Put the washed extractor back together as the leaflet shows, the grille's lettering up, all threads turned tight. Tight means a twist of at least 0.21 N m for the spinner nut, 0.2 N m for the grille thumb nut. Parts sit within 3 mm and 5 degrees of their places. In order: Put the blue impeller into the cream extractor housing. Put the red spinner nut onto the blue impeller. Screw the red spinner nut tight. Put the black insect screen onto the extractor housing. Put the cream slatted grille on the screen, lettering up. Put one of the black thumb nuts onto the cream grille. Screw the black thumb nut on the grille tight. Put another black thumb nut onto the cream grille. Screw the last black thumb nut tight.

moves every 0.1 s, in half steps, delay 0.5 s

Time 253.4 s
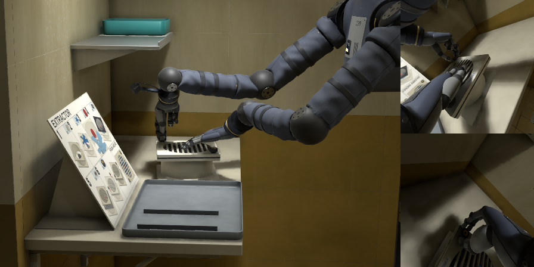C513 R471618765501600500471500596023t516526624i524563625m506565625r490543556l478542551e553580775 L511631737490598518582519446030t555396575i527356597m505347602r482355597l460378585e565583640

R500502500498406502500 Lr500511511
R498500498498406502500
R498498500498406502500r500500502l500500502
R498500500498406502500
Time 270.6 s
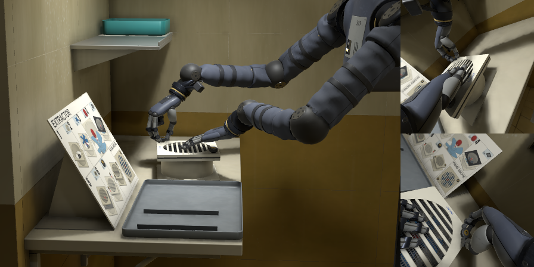C513 R471619765499600500408499460016t512530623i524561625m507561625r490541557l478541552e565574808 L511631738490598518582519446029t555396575i527356597m504347602r483355597l460378585e565583640

R498502502500552500500 Lm500504504
R500500500500554498500t510530488
R500500500500554498500
R498502500500554500500 Lm500504504
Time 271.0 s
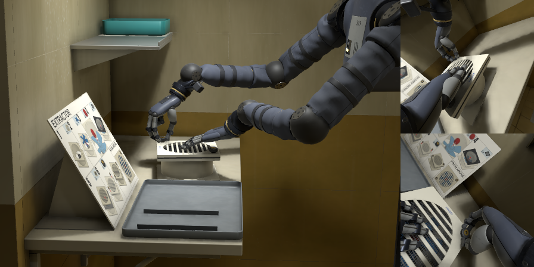C513 R471619765499600500407499463016t513530624i524561625m507561625r490543556l478542551e565575807 L511631738490598518582519446030t555396575i527356597m504347601r482355597l460378585e565583640

R500502500500554500500t512530487 Lm500503504
R500500500500550500500e486510467
R498500500500534498500 Lm500504505
Rt514530488m498484493 Lm500503504
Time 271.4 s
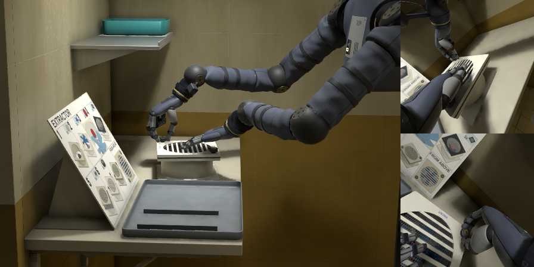C513 R471619765500600500400500498016t512530623i525561625m507561625r490543556l478542551e566579803 L511631738490598518582519446029t555396575i527356597m504347602r482355598l460378585e565583640

hold
Rt516530487i496484493
R498502500500504500500 Lm499502502r500511511
R498502500500518500500 Lm499502503
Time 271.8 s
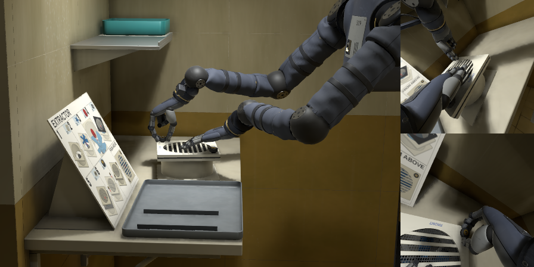C513 R471619765499600500406499534015t511531623i525560625m507561625r490543556l478542551e564582796 L511631738490598518582519446030t555396575i527356597m504347602r482355598l460378585e566583640

R500502498500536500500
R498502498500546498500 Lm500502502
R498502498500550498500 Lm500503503r500511511
R497500495500550500500t516531487i497482493m500489495
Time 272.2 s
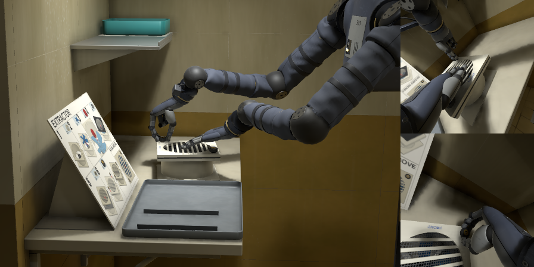C513 R471619765500600500407500537015t511530623i524560625m506560625r490543556l478542551e564582796 L511631738490598518582519446030t555396575i527356597m504347602r482355598l460378585e566583640

R497500495500546500500 Lm500503503
R497500495500532500500 Lr500511510
Rt518530486i495481492m500490495 Lr500510510
Lr500511510
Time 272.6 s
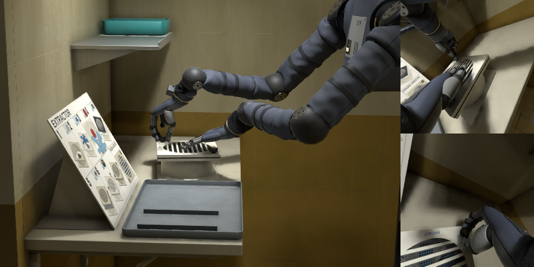C513 R471619765500600500419500559014t511531623i524561625m505557624r490543556l478542551e561583788 L511631738490598518582519446030t555396575i527356597m504346602r482355598l460378585e566583640

hold
R495502497500504498500 Lm500504503
R495502497500516498500
R496502497500530500500 Lr500511511
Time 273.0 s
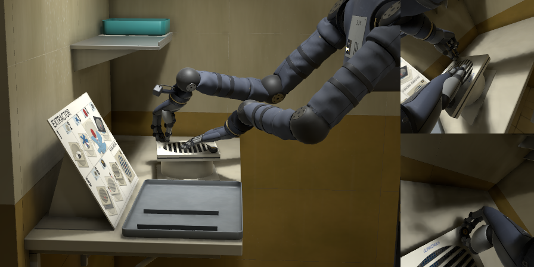C513 R471619765499600500438500578013t511532623i525562625m505557624r490543556l478542551e558583782 L511631738490598518582519446030t555396575i527356597m504347602r482355597l460378585e566583640

R495502497500526500500 Lm501504504
R495502497500514500500
Lm501503504r500511511
hold
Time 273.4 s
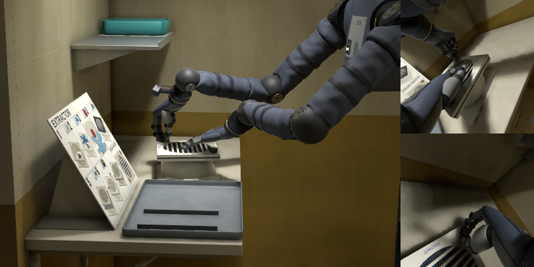C513 R471619765500600501439500579013t511531623i524562625m505557624r490543556l478542551e557583781 L511631738490598518582519446030t555396575i527356597m504347602r482355597l460378585e565583640

R498502500500500500500
Rt519530486i496479491m500491495 Lm500504505
R496502499 Lm500504505
hold
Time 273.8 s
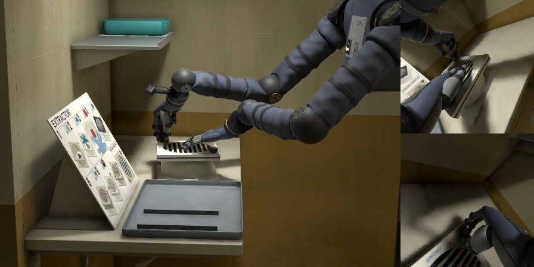C513 R471619765500600501451499587013t511531623i524562625m505557624r490543556l478542551e556582778 L511631737490598518582518446029t555396575i527356597m504347601r482355597l460378585e565583640

Ri499479492m500499500 Lm501504505
Rt514528487i500481492m500498499 Lm502504505
Rt511522491i500484494
Rt504509498i499494498m500499499 Lr501512512
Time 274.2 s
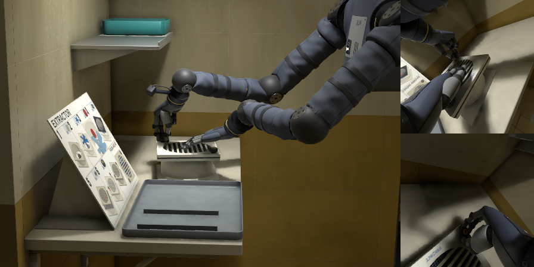C513 R471619765499600501450499587013t512532623i522563625m505556623r490543556l478542551e556583778 L511631737490598518582518446030t555396575i527356597m504347602r482355597l460378585e565583640

Rt499499500i499500500m500501500
Rt499498500i499502500m500503501 Lm503505505
Rt501497500i499503500m500505501
Rt502497500i499504500m500506501 Lr501512512
Rt501492500i500509500m500518504r500499502l500499501
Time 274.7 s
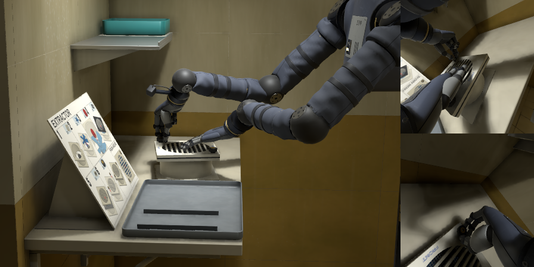C513 R472619765499600501451499587008t517532623i522563625m505548619r490543556l478542551e556583778 L511631737490598518582518446030t555396575i527356597m503346601r482355597l460378585e565583640

Rt500492500i502510500m501523505r500498506l501498505
Rt500495501i503504500m501521505r500498505l500499504
Rt500499501i503499500m501507502r500499507l500499503 Lr501512511
Rt500501501m500499501r500499505l501498503 Lm502505505
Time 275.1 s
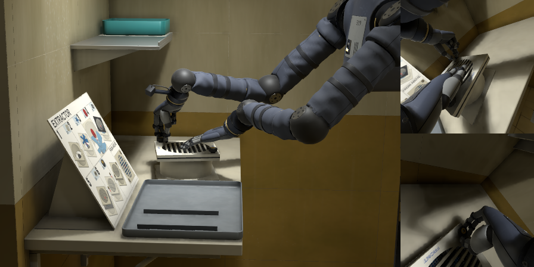C513 R471619765499600501451499587016t515528624i520566625m505551619r490543556l478542551e556582778 L511631737490598518582518446030t555396575i527356597m504346601r482355597l460378585e565583640

Rr500499504l501498503
Rt499501500r500500502
Rr500500501 Lm502505506
Rl500501501
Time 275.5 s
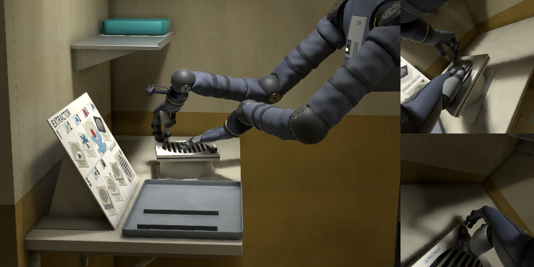C513 R471619765499600501451499587037t515522624i523573625m506575625r490541561l478540555e556582778 L511631737490598518582518446030t555396575i527356597m504346601r483355597l460378585e565583640

R500504502500498500500 Lr500512512
R500502502500480498500
R500502500500456498500l500500501
R500498502500442500500
R500496502498440500500
R500498502498440500500
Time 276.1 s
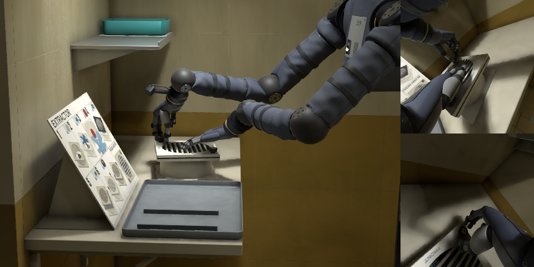C513 R471619765499600500450499587034t515522625i524571625m506571625r490540566l479539559e556582778 L511631737490598518582518446030t555396575i527356597m504346602r483355597l460378585e565583640

R500504502500442500500
R500506502500462502500
hold
Rt500499500 Lr500512511
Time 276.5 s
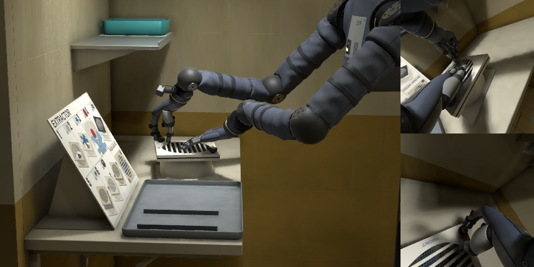C513 R471619765500600500422500563033t515523624i524571625m506571625r490540566l479539559e561583788 L511631737490598518582518446030t555396575i527356597m504346602r482355597l460378585e565583640

hold
Rt501503500i500497500m500497500
Rt501505500i500495500m500495500
Rm500495500
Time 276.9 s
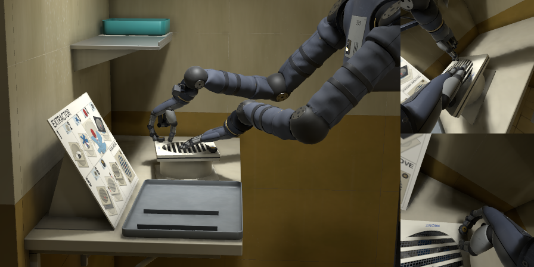C513 R471619765500600500408499538033t515523624i524571625m506571625r490540566l479539559e564583795 L511631737490598518582518446030t555396575i527356597m504346602r482355598l460378585e565583640

Rt500505500i499500500m500495500 Lm503506506
Rt500504500i500501500m500495500
Rt500504500m500495500
Rt500504500m500495500
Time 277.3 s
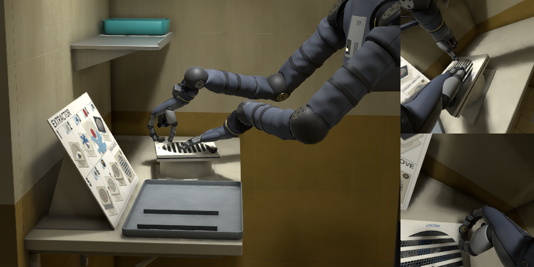C513 R471619765500600500408500539030t515525624i524570625m506569625r490540566l479539559e564583795 L511631737490598518582518446030t555396575i527356597m504346602r482355597l460378585e565583640

Rt500504500m500495500
Rt500505500m500500499
Rt500505500 Lm503505505
Rt500505500 Lr500511511
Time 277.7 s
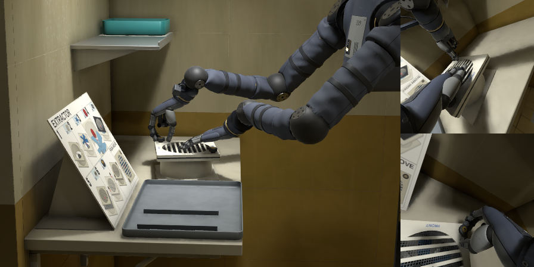C513 R471619765500600500408500539023t515529624i524570626m506563625r490540566l479539559e564583795 L511631737490598518582519446030t555396575i527356597m504347602r482355598l460378585e565583640

Rt500502500i500499500
Rt501511496i499493498m500494498r500500499l500500499
Rt502522491i498487497m500488496r500500497l501500498
R498502502500502500500t504531485i498482495m499484493l501501497
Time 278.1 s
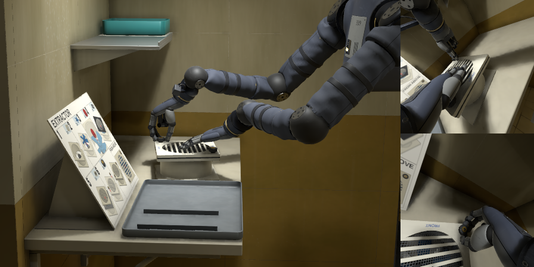C513 R471619765500600500408500539018t515533625i524570626m506562625r490540566l479539559e564583795 L511631737490598518582518446030t555396575i527356597m504347602r482355598l460378585e565583640

R498502500500516500500m499488494r500500497
R496502499500534500500t505529486i497481494m500495498r500500497l501500497e485500475
R496500499500546500500t508523489i497481494m500497499r500500497l500500498 Lm503506506
R496500499500548500500t510523489m500496498r500500497l500500498
R496500499500548500500t509523489i497483495r500500497l500500498
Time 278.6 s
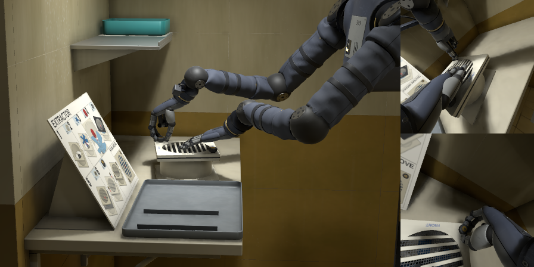C513 R472619765500600500408500539009t514537624i524569625m506553622r490540564l479539557e564583795 L511631737490598518582518446030t555396575i527356597m504347601r482355597l460378585e565583640

R496500499500546498500 Lm502506507
R496500497500530498500t509523489m500494497r500501498l500501498
R495498495500512500500t508522489i498487496 Lm503506507r501512511
Rr499501498
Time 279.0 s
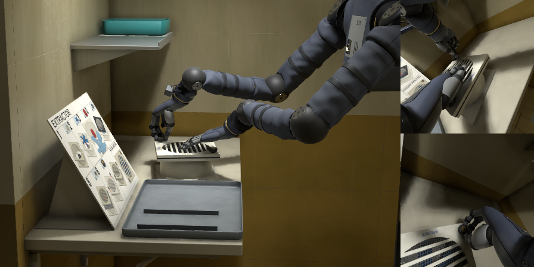C513 R471619765499600500423500564000t509544621i526567625m505549621r490540560l479539555e561584788 L511631737490598518582518446030t555396575i527356597m504347602r482355597l460378585e565583640

Rm499490496r499501499l500501499
Rm499490495
R495492495t506514494i498493498m499496498r500500501l500500501 Lr501511511
R495484495t504494501i499502500m500508501r500500502l501499504
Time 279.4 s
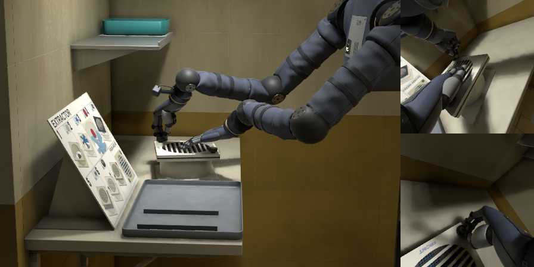C513 R472620766500600500439500580000t511546621i523562624m506553622r491541558l479540552e559583782 L511631737490598518582518446030t555396575i527356597m504347602r482355598l460378585e565583640

R495476495t503478503i500509501m500517502r500499506l501498507
R495474495t503475503i501511501m501517502 Lm504506506
R496484497t503475502
Rt500490501r500500502l500500502 Lr501511511
Rt500498500i500501500r500500502
